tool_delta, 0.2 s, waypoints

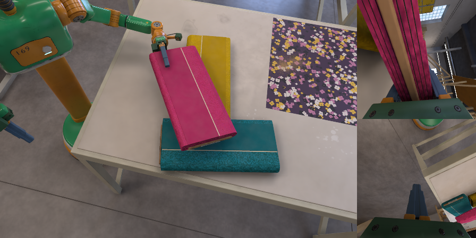R -487 770 325, 37 92 -15, 70 -17 69, 0. L -33 778 625, 22 -4 -97, -6 -100 2, 46. Camera 1672, 1 89 46, 100 -1 0

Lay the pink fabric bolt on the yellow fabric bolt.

R500500500500500500500 L518496460498503500488
